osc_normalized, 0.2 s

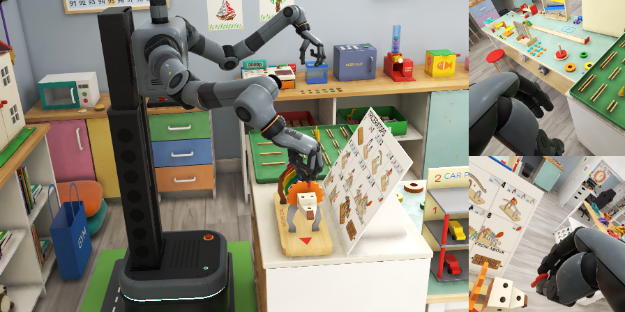R 487 -810 247, 12 0 -99, 94 -32 11, 0, tips 17 39 123, 25 61 125, 6 50 122, -14 42 57. L 633 274 255, -21 -24 -95, -92 36 12, 42, tips 17 -17 124, 26 -76 125, 6 -76 124, -13 -40 66. Base. Camera 344 -1961 814, -2 92 -40, 100 0 -6

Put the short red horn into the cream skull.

[0.001, -0.008, -0.170, 0.000, 0.000, 0.000, 0.99, 0.000, 0.000, 0.000, 0.000, 0.000, 0.000, 0.000, 0.000, 0.000, 0.000, 0.000, 0.000, 0.000, 0.000, 0.000, 0.000, 0.000, 0.000, 0.12, 0.000, 0.000, 0.000, 0.000, 0.000, 0.000, 0.000, 0.000, 0.000, 0.000, 0.000, 0.000, 0.000, 0.000, 0.000]
